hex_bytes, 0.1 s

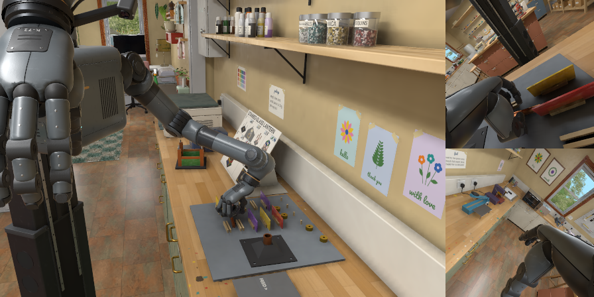R -161 130 334, -1 100 0, 19 0 -98, 96, tips 17 -13 122, 29 106 123, 6 107 125, -18 107 121. L 30 633 1110, -1 100 1, 91 1 42, 7, tips 17 -30 107, 25 -63 109, 6 -44 75, -13 -40 67. Base. Camera 660, 0 32 95, 100 0 0

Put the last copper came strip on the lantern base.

8008008008008008000008008008008008008008008008008008008007FF802850800800800EC4800800800800800800800800800800800800800800800
